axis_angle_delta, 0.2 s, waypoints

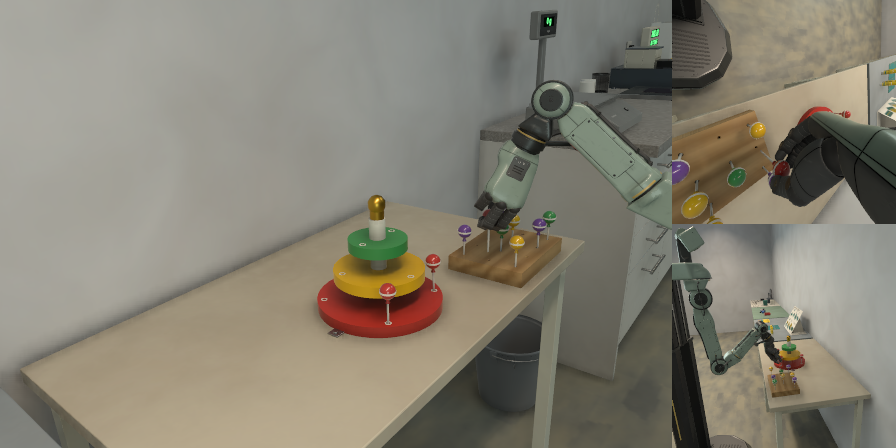R 475 162 143, 67 -19 -72, -35 77 -53, 21, tips 20 36 148, 31 77 149, 8 77 149, -14 49 70. Camera -224 1068 547, 76 -55 -35, -60 -80 -6

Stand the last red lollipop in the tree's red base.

position: 1.9 2.4 2.1; rotation: 0.00 -0.01 -1.00 3.7; gripper: 0.7; thumb: 0.1 1.1 -0.3; index: -0.1 -0.6 -0.2; middle: 0.0 -0.6 -0.2; ring: 0.0 0.1 -0.3
